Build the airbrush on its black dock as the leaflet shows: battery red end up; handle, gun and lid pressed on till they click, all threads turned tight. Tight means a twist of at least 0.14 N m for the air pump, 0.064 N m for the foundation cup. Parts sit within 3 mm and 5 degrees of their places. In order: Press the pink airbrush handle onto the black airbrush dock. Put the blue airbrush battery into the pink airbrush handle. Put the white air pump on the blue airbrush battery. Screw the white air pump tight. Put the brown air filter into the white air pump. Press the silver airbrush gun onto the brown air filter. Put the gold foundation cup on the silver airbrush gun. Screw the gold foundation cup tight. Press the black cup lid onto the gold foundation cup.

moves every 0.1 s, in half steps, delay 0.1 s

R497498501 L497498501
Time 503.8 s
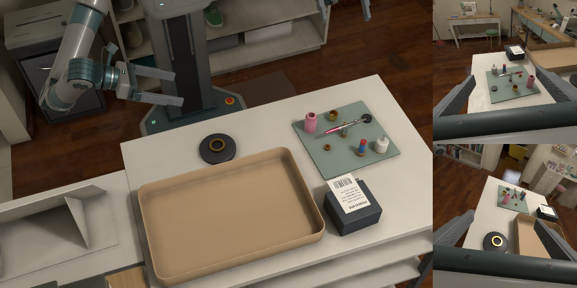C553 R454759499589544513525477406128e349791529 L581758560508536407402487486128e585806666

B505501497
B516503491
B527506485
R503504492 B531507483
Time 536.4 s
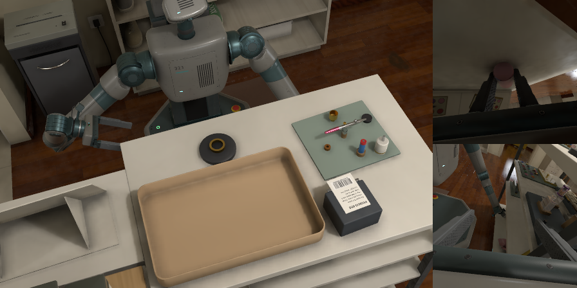C553 R395859537590544509520478405128e306898572 L579999520563564456557499582035e561930611

L500500500500500500490
hold
L494484504e503502516
L483460511e505506540
L474440531497504501500e511508572
L470438557496508499500e523502593
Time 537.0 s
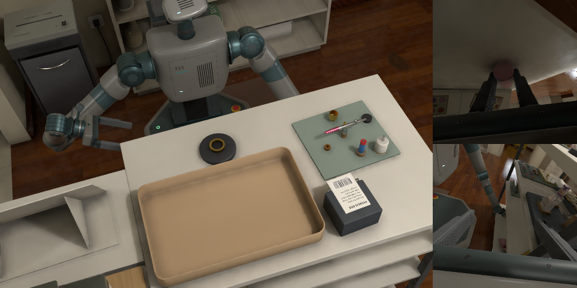C553 R395859537590544509520478405128e306898572 L578999521563565457557499582035e561930613

L471448577494518498500e540488605
L475460584493530495500
L474472586492540497500
L474478588492546497500
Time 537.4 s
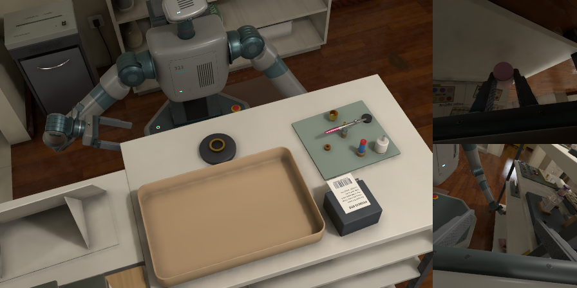C553 R395859537590544509520478405128e306898572 L573999531559564450564501577035e567929629

L476482589492548497500
L480482588492550499500
L486486590490550499500
L496488592490550499500
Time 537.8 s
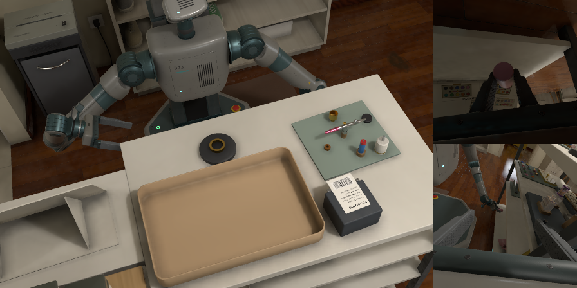C553 R395859537590544509520478405128e306898572 L569999545545560434582502558035e578920645

L502492592492550499500
L513494589492550497500
L525498587492550497500
L532502585492550497500
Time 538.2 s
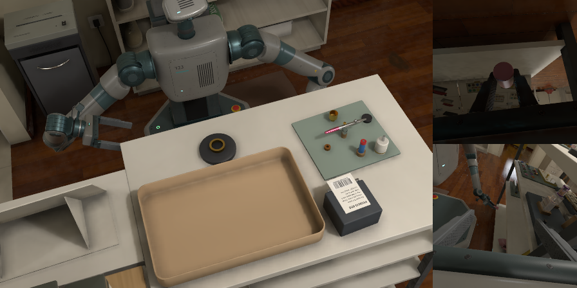C553 R395859537590544509520478405128e306898572 L570999560525556421595504532035e587909657

L539504581492548497500
L545506579492548497500
L548508576492548497500
L550508577492550497500
